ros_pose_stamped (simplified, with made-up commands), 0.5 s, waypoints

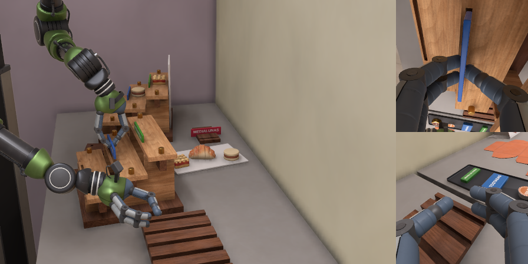R 460 -255 142, 87 -43 -26, -45 -90 0, 21, tips 0 -20 145, 12 18 147, -12 19 147. L 255 75 174, 3 -22 -97, 89 45 -8, 0, tips 0 10 144, 12 -7 146, -12 -7 146. Base. Camera 746 -1242 753, -16 92 -37, 99 17 0
right_pose: {position: {x: 0.4602, y: -0.2553, z: 0.1423}, orientation: {x: 0.771, y: -0.183, z: 0.594, w: 0.138}}
right_gripper: {position: 0.0207}
right_thumb: {thumb_x: 0.0000, thumb_y: -0.0195, thumb_z: 0.1453}
right_index: {index_x: 0.0115, index_y: 0.0180, index_z: 0.1469}
right_middle: {middle_x: -0.0115, middle_y: 0.0185, middle_z: 0.1466}
left_pose: {position: {x: 0.2551, y: 0.0748, z: 0.1737}, orientation: {x: 0.517, y: 0.848, z: -0.089, w: 0.070}}
left_gripper: {position: 0.0000}
left_thumb: {thumb_x: 0.0000, thumb_y: 0.0096, thumb_z: 0.1442}
left_index: {index_x: 0.0115, index_y: -0.0074, index_z: 0.1463}
left_middle: {middle_x: -0.0115, middle_y: -0.0073, middle_z: 0.1465}
base: {forward: 0.0000, left: 0.0000, turn_left: 0.000}

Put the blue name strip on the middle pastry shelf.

right_pose: {position: {x: 0.4603, y: -0.2551, z: 0.1423}, orientation: {x: 0.771, y: -0.183, z: 0.594, w: 0.137}}
right_gripper: {position: 0.0203}
right_thumb: {thumb_x: 0.0000, thumb_y: -0.0196, thumb_z: 0.1452}
right_index: {index_x: 0.0115, index_y: 0.0186, index_z: 0.1464}
right_middle: {middle_x: -0.0115, middle_y: 0.0183, middle_z: 0.1466}
left_pose: {position: {x: 0.2556, y: 0.0737, z: 0.1714}, orientation: {x: 0.520, y: 0.845, z: -0.099, w: 0.081}}
left_thumb: {thumb_x: 0.0000, thumb_y: -0.0084, thumb_z: 0.1352}
left_index: {index_x: 0.0115, index_y: 0.0096, index_z: 0.1382}
left_middle: {middle_x: -0.0115, middle_y: 0.0106, middle_z: 0.1375}
base: {forward: -0.0001, left: -0.0003, turn_left: 0.000}
